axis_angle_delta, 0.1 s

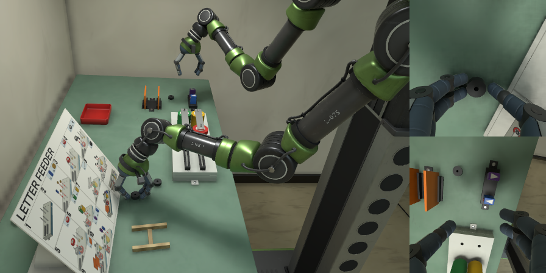R 402 -621 177, 0 0 -100, -97 -25 0, 62, tips 0 -40 145, 12 39 147, -12 39 147. L 594 -19 19, 0 0 -100, 97 26 0, 28, tips 0 23 146, 12 -22 146, -12 -22 147. Base. Camera 513 773 773, -13 -82 -55, -99 9 9

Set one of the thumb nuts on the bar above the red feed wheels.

right position: 0.0 0.0 0.0; gripper: 6.3; thumb: 0.0 0.0 0.0; index: 0.0 0.0 0.0; middle: 0.0 0.0 0.0
left position: 0.0 0.0 -0.2; gripper: 1.9; thumb: 0.0 -0.5 0.0; index: 0.0 0.5 0.0; middle: 0.0 0.5 0.0
base: 0.0 0.0 0.0
